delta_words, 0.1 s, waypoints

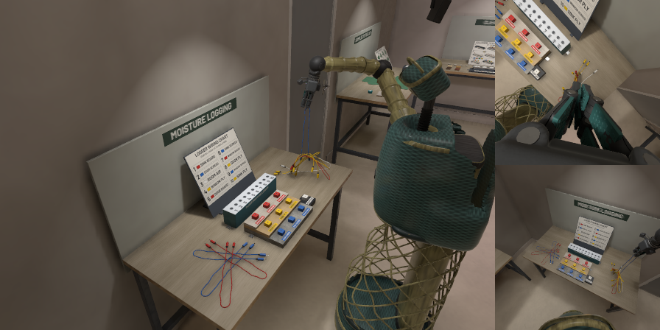R 303 660 1735, -22 98 1, 9 1 100, 2. Base. Camera 1166, -2 52 86, 100 5 0

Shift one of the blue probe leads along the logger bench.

R left 3 down 45 near 2 tipaway 0 close 1 B500500500
